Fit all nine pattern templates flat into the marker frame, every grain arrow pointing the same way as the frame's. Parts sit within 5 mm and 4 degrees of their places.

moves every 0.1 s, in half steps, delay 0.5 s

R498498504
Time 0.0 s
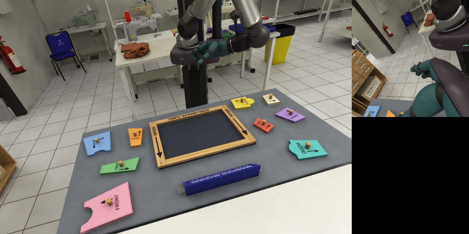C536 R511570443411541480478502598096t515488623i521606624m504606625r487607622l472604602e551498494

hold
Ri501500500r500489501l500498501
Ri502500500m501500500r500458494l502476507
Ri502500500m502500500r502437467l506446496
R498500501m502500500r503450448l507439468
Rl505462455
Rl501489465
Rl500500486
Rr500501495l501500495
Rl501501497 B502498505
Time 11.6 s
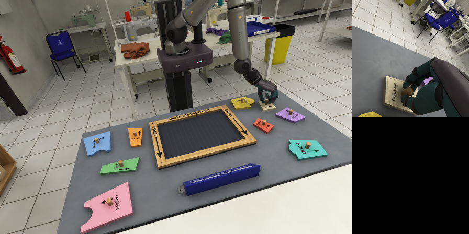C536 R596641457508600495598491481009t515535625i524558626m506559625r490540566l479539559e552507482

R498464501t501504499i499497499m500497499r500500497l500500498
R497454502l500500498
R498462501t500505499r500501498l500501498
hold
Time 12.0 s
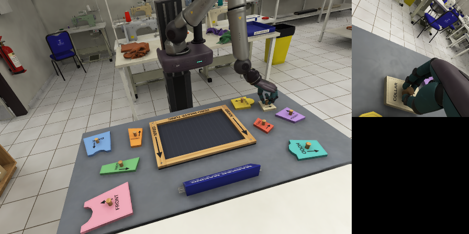C536 R596641457508600495598491481007t515536624i524557625m507559625r490540564l479539558e552507482

hold
Rr500501499
hold
R496494500499502498500
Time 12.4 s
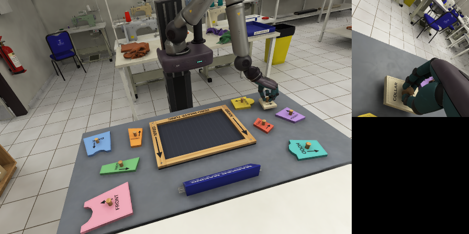C536 R596635457508600495598491481007t515535624i523557625m507558625r490540561l479539555e548502484

R488476496499504498500
R474456488500510500500
R441446468500520500500
R411450449500532500500e452456513
R384468432498542501500
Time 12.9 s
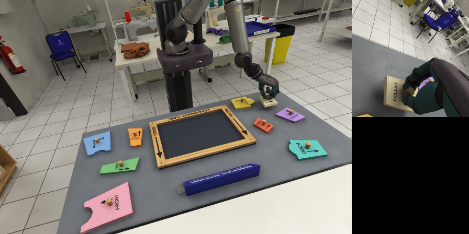C536 R597633457508600495598491481007t515535624i523557625m507558625r490541560l479540554e547501484

R375484426499546503500
R372494423499548503500
R369498423499548503500t501506498i500498500
R369498423498548501500
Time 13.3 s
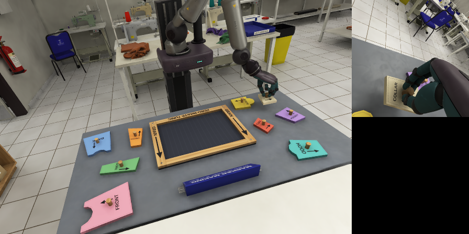C536 R590627453508600495596491473007t515535624i523557625m507558625r490541560l479540554e540494485

R369498423498548501500e480502470
R370500424500548500500e480506468
R370500424501548502500
R372500423499548503500
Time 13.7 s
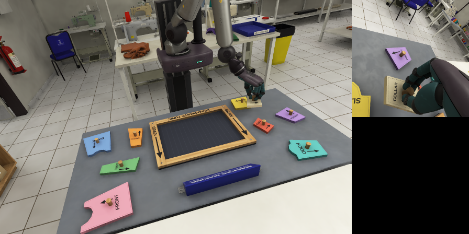C536 R569624440505600493585492448007t515535624i523557625m507558625r490541560l479540554e535492483

R371498422499548503500
R371498422499548503500
R369498423501548502500
R369498423501548502500e467516457
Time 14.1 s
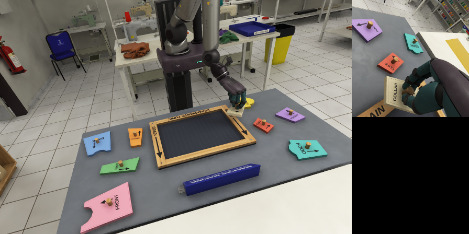C536 R546624427503600491566492425007t515536624i524557626m507558625r490541560l479540554e530492477

R369498423499548503500
R371500422499548503500m499496499r500501499l500501499
R372504423498548501500t501507498i499497499
R377518428500546500500i499496499r500501498l500501499
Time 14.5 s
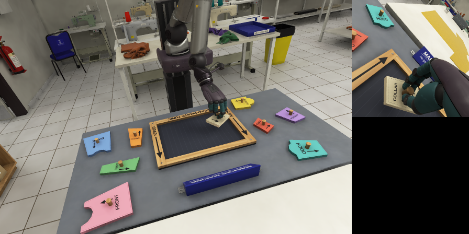C536 R523624413499600492542493409007t515536624i524557626m507558625r490541560l479540554e524494470

R388536435500542500500t501508498m500496498l500500499
R417552452501530502500
R450556472499518503500r500500499l500500499
R479540489
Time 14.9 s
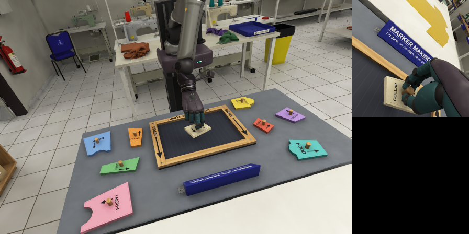C536 R500624399496600493514494401007t515536624i524557626m506558625r490542559l478541553e517497462

R493520497
Rt500505499i499498499m500497499
Rr500500501l501500501
hold
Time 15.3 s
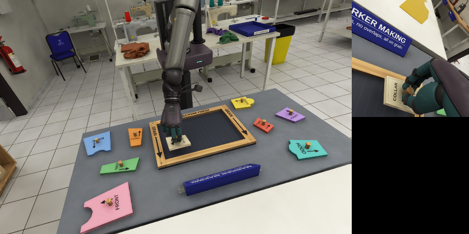C536 R482631389494600495491494401006t515536624i524557626m506558625r490542558l478541552e513506452

hold
R499498503
hold
R500498504
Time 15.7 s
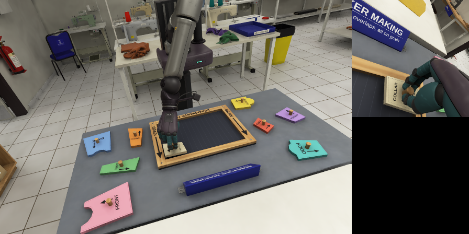C536 R480635388493600494489494401007t515536624i524557626m506558625r490542557l478541552e514509450

hold
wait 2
R498502501500498496500
R497508502499496494500
R495514499
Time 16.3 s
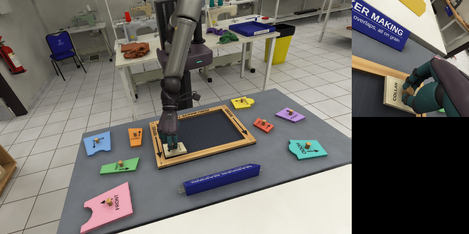C536 R480635388493600494489494401007t515536625i523557626m506558625r490542558l479541553e514509450

R493516497
R496514493
R495510491
R494508494e499512491
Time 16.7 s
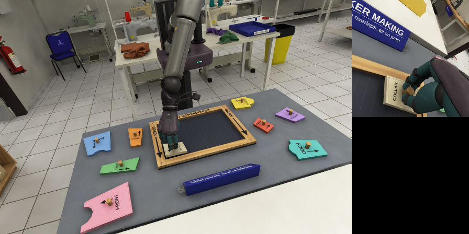C536 R480635388495600494490494401007t515536625i523557626m506558625r490542558l479541553e513509450

R495504496e501508495
Re501506497
R497500499
Rt500508497i500498499
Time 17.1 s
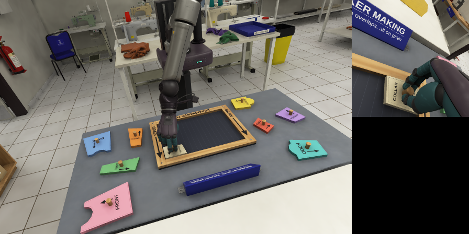C536 R480638387496600494490493401007t515536625i523557626m506558625r490542558l479541553e511511448

hold
Rr499500499
Rt500506498r500500499l500500499
Rt500502500i500499500m500499500l500500499
R497496499t500499500i500501500m500501500r500500501l500500501
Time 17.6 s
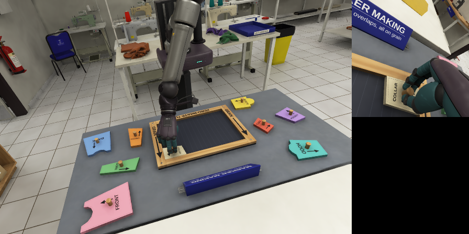C536 R479639386496600494490493401007t515534624i524556625m506557625r490542557l478541552e511512447

Rt500497500i500504500m500504500r500500501l500500501
R498490501t500496500i500506500m500506500
R505468504500496500500t500494499i500508500m500508500r500500502l501499502
R517442508499490498500m500505500l501498503
R547432520491474489500t500498500r500497504l500499502
R576438533484458482500r500498504l500500502e474450534
R598460541476446472500l500500502e476476515
R606480543472442470500r500500502
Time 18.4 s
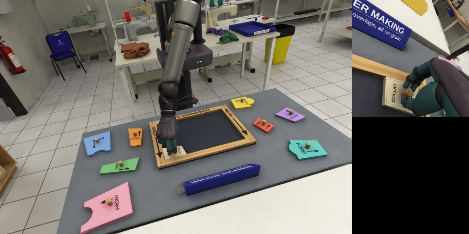C536 R479637386496600494491493401018t515530624i524562625m506563625r490542559l478541553e511511448

R616494544476438475500r500500502l500500502
R627500547482434485500
R638500550487430494500r500500502l500500502
R646500552489428502500
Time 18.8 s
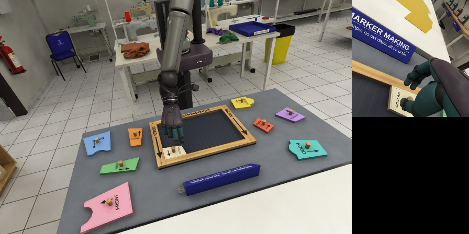C536 R491626390506599486511485402023t515527624i524565625m506565625r490540563l478540557e507502454

R648500551490426503500e545506508
R648498551489426505500e551508511
R646500552490428503500e553510510
R645498550490428506500
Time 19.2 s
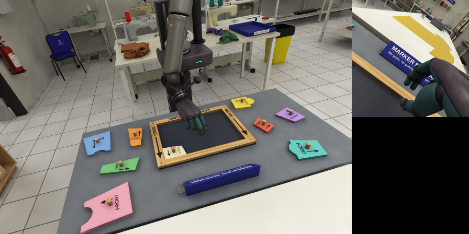C536 R513626397523595480545471416023t515527624i524565625m506565625r490540565l478540559e506503453

R639498549493432516500
R636500546497434525500
R631504542499438533500
R622514539500442535500
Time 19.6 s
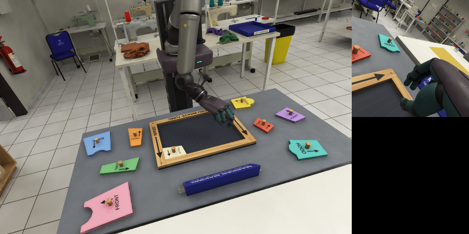C536 R540626406528595485578468446023t515527624i524565625m506565625r490540566l478540559e515504454

R596528531499454526500
R566538523499468514500
R532528514500482504500
R511514507
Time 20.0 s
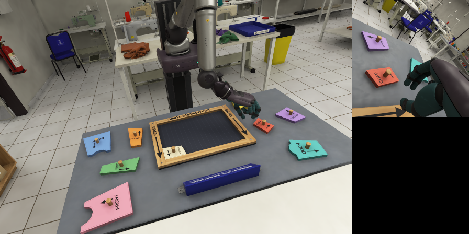C536 R565626414520598493596479483023t515527624i524565625m506565625r490540566l478540559e526504460

hold
hold
hold
hold
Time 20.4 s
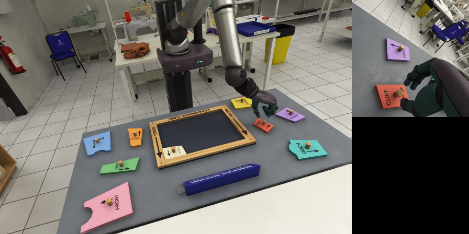C536 R578632418509600497599491505023t515528624i524565625m506565625r490540566l478540559e536509462

hold
R497498499
hold
hold
R496498500
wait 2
R498520501498500501500
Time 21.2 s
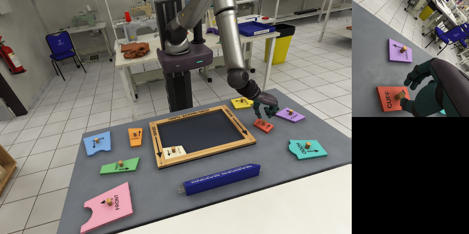C536 R579632418509600497599491506023t515528624i524565625m506565625r490540566l478540559e536510461

R500540500t500506500i500496500m500495500
R500546500
R500536500t500505500m500495500
R498520501t500505500i500496500m500495500
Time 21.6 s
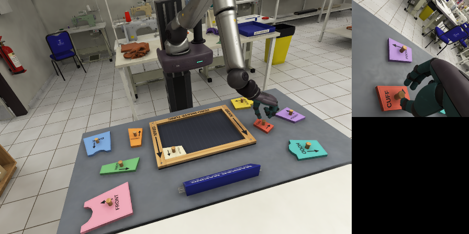C536 R579632418509600497599491506023t515528624i524565625m506565625r490540566l478540559e536510461

R497510502t500505500m500495500
R497504502t500505500i500496500m500495500
R497502502t500501499i499500500m500499499
Rt500505498i499498499m500498498r500501499l501500499
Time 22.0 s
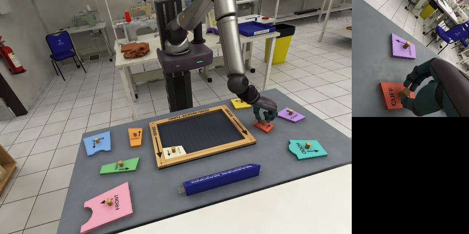C536 R579639417509600497599492506014t515533625i524562625m506561625r490540566l478540559e537515458

R497498502t501509497i499497499m500497498r500500497l501500497
R498490501t501508498
R498480501r500500497
R498464501r500500497l500500498
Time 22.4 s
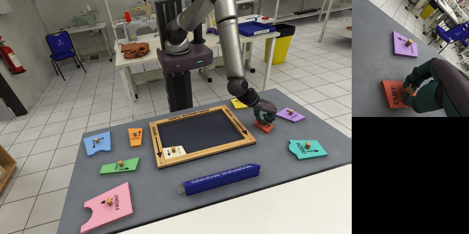C536 R579641418509600496599492506008t515535625i524559625m506557626r490540566l478540559e538516458

R497454502r500500497l500500498
R498460501r500500497l500500498
Rr500500497l500501498
hold
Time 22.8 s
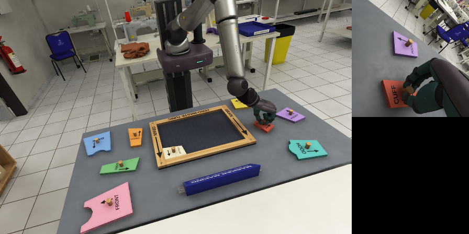C536 R579640418509600497599492506007t515537624i523560625m506557625r490540563l479540557e537515458

Rr500501498l500501498
hold
R497494502
R487474501500506500500i500496499r499501499l500501499
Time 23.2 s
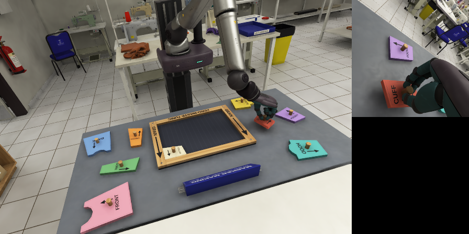C536 R579633418509600496599492506007t515537624i523560625m506557625r491540560l479540554e537511461

R470454497500516500500
R438444491500534500500
R406450487500552500500t500506498r500502499
R385468483500566500500e455450523
R376486481500570500500e462462514
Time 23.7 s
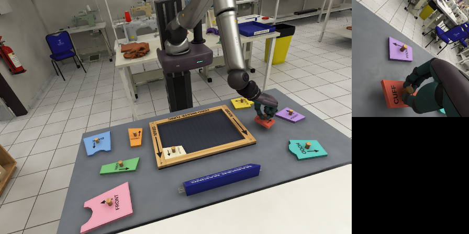C536 R578632418509600497599492505007t515537624i524560625m506557625r490541558l478541552e536510461

R375496482502572499500e470474509
R374498481500572500500
R374500481500572500500
R374500481500572500500
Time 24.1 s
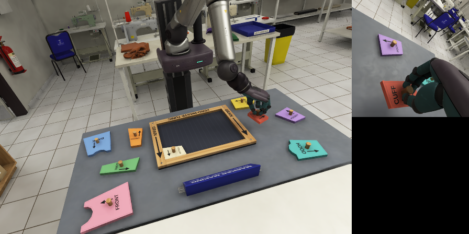C536 R565624415508600494597491478006t515537624i524559625m506557625r490543556l478542551e529500466

R374500481500572500500
R374498481500572500500e499500503
R374498481500572500500
R375498480500572500500
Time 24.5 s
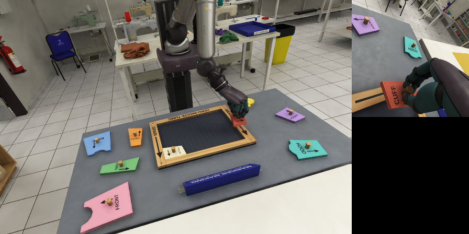C536 R543624412505600492579491439006t515537624i524559625m506557625r490543556l478542551e524496467

R376498481498572501500
R375498480498572501500
R375500482498572501500t501506498i499496498
R375502480500572500500
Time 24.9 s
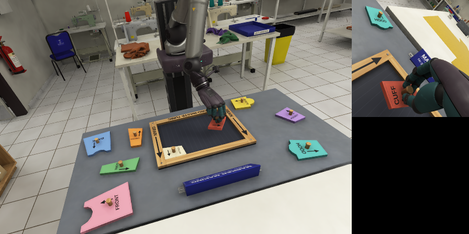C536 R520624409502600491545491411006t515537624i524559625m506557625r490543556l478542551e523495468

R378518480500570500500e520540467
R388536481500566500500e526560454
R415554486498550501500
R445558491498532501500
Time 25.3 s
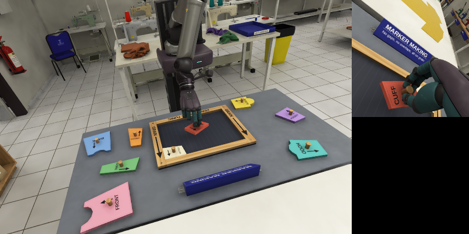C536 R498624405498600491503491400006t515537624i524559625m506557625r490543556l478542551e523497466

R475542497
R490520499
hold
hold
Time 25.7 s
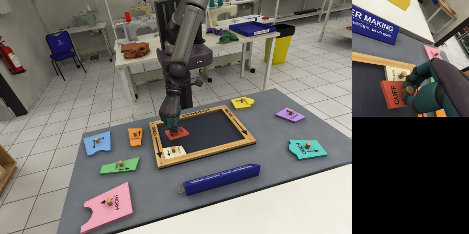C536 R479629402495600492464491407006t515537624i524559625m506557625r490543556l478542551e525505459

hold
hold
R499500503
hold
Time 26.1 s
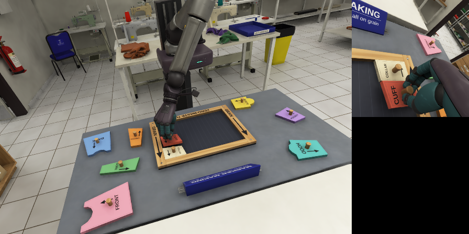C536 R476635402494600492458491410006t515537624i524559625m506557625r490543556l478542551e527511455

R499500503
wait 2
R500500500501508502500
R500502500503514505500
R500506500
R500508500
R497512499
R496516498
